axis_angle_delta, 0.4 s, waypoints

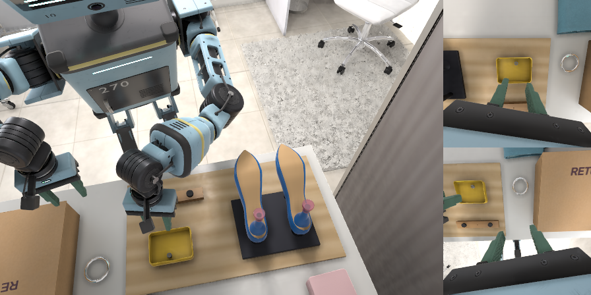R 483 -215 243, 0 0 -100, -1 -100 0, 52. L 591 -46 150, 14 -7 -99, -44 -90 0, 36. Base. Camera 938 22 878, -56 18 -81, 37 93 -5

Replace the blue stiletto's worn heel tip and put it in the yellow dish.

done
